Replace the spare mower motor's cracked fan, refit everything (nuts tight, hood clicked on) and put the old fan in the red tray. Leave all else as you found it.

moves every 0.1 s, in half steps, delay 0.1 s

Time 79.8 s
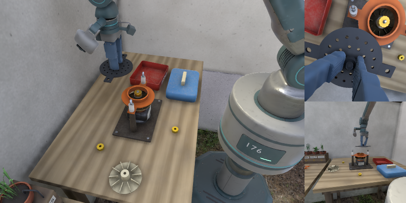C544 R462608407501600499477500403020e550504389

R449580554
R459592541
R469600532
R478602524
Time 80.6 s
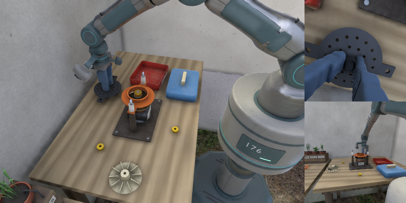C544 R448647421501600500477500403020e528533400

R503530500
R503520500
R503510500
R503504500
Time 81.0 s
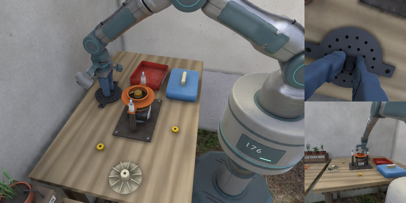C544 R448654421500600500477500403020e526537400

hold
hold
R504500501501500498518
hold
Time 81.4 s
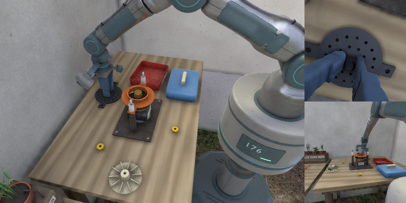C544 R448654421500600499477499403020e526538401

hold
hold
R503498500
R503496497
R501484496
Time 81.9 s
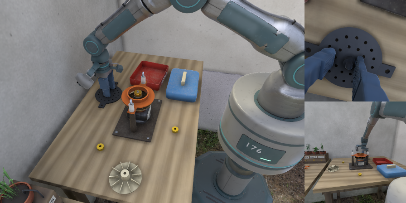C544 R448655421500600500477500403038e526538401

R503466497
R504438498
R508412499499504502500
R518396494500512500500
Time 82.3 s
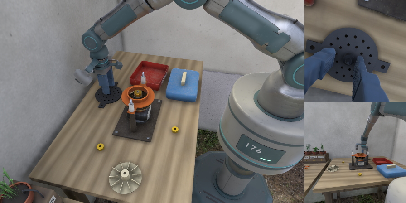C544 R448650420500600500477500403038e528534400

R529390493500518500500
R543392486500526500500
R558398483500538500500
R573412477500550500500
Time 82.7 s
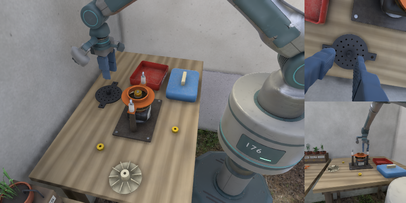C544 R453625418499600500464500407038e538519397

R588430471500560497500
R599450467500566497500
R603470465500570497500
R595490469500564497500
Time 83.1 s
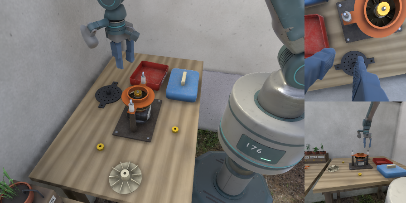C544 R471610412499600500428500430038e555501392

R573508477498550499500
R544524487498530499500
R519540495501512498500
R506550499
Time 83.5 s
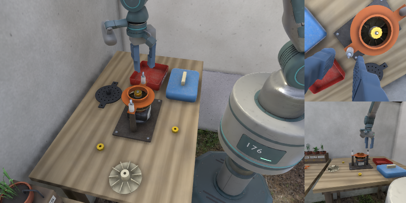C544 R487611407499600500408499462038e565494389

R503550500
R504538501
R504526501
R504516501
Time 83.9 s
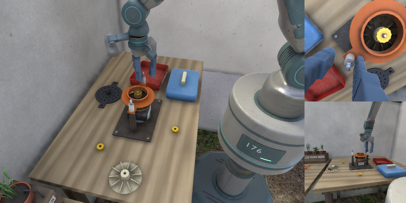C544 R487622406500600500407500462038e560497390

R504510501
hold
R504498501
hold
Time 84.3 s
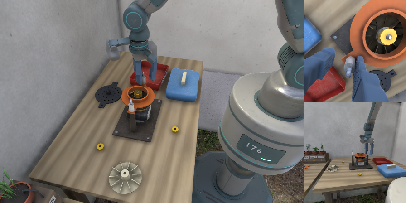C544 R488625407500600500407500462038e559498390

hold
R502498501
hold
hold
hold
R502498501
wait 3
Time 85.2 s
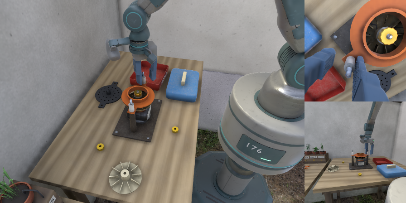C544 R487625407500600500407500462038e559498390

R503496500500502500462
hold
hold
hold
hold
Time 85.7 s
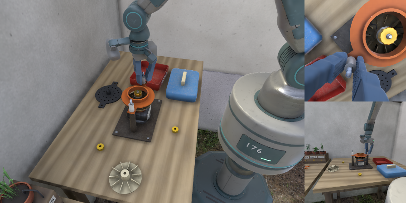C544 R488625407500600500407500463016e559498390

hold
R502486501
R502468501
R500448500
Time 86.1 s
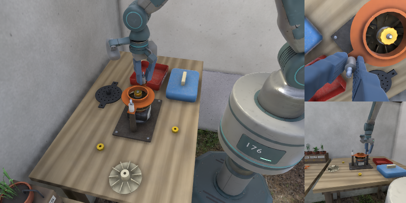C544 R488624407500600500407501463016e559498390

R501436498
R501434498499498502500
R501442498
R491464492500494500500
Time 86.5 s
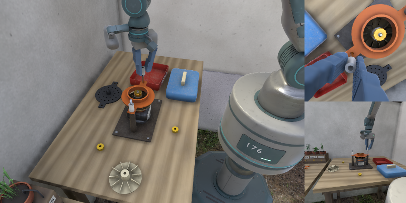C544 R488612407500600500407500463015e565494389

R472488480500486500500
R448512463500474500500
R428526449500462500500
R415538439499454502500
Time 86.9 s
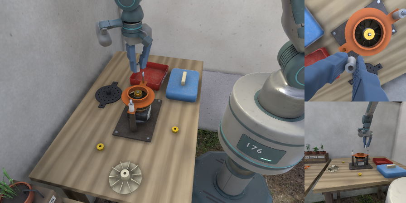C544 R481609402500600500412500453015e562496387

R412544437499452502500
R414552438499454502500
R417558440499456502500
R420566443497458503500
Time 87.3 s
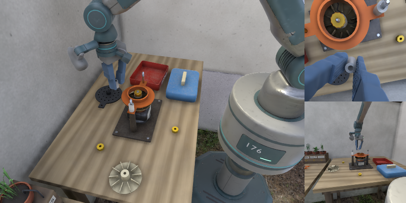C544 R464617390501600501430501428015e545508382

R425574447497460503500
R437584454497466503500
R451592465500474503500
R469584478500482503500
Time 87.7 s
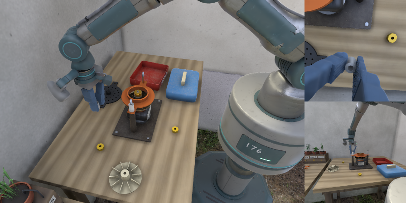C544 R445636377501600500458501409015e529526377

R486568491
R496546499497496503500
R502530501499498502500
R503518500
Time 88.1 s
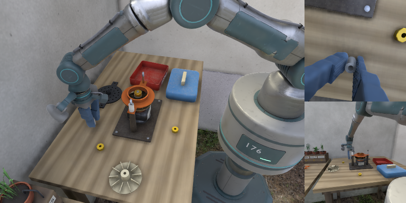C544 R440652374500600500467500406015e523538376

R503512500
R502504501
R503500503
hold
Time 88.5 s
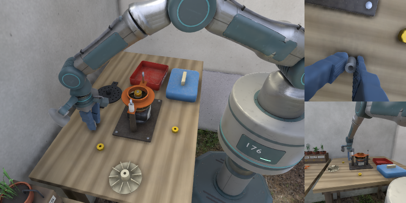C544 R440655374500600500467500406015e522540375

hold
R503500503500500500522
hold
hold
R503498500
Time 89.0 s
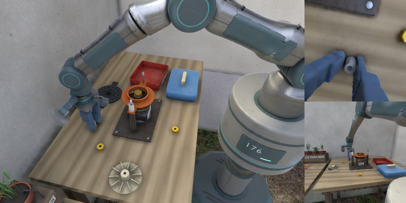C544 R440655374500600500467500406032e522540376

hold
R503496500
R503496500
R501494498
R501482496
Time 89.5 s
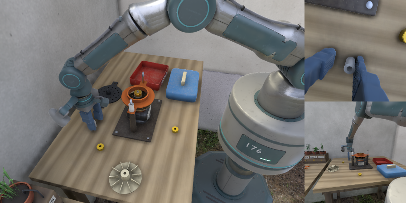C544 R440655374500600500467500406038e522540375

R501466498
R503448500
R504432501
R506414499500502500500
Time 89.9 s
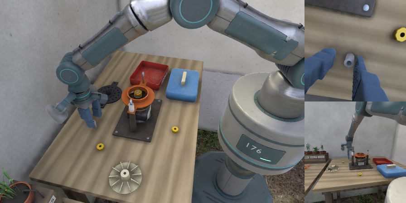C544 R440649373500600500467500406038e523537375

R510396500500506500500
R517388498500510500500
R525386497500516500500
R539392496500524500500
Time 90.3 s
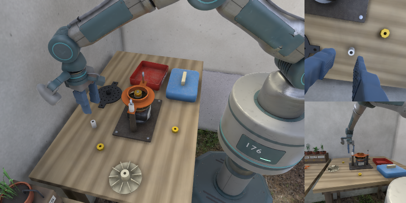C544 R442628373500600500463500407038e530525375

R555398496500536500500
R573418492500550497500
R593446490500564497500
R604480489501572498500
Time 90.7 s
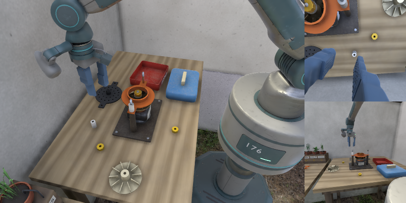C544 R450609372499600500444500417038e543510375

R604508489501572498500
R587526491500560500500
R562532494498544499500
R537536496500526497500
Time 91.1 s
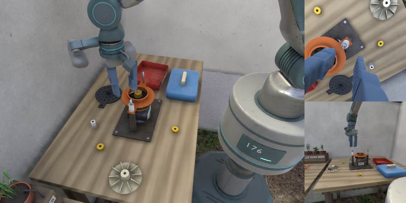C544 R472606369499600500410500457038e558498374

R516544500
R504548501
R502546501
R503538500
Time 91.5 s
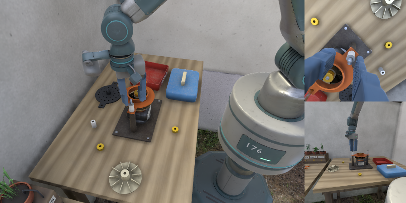C544 R478617369500600500404500472038e557499374

R504526501
R504514501
R506508502
hold
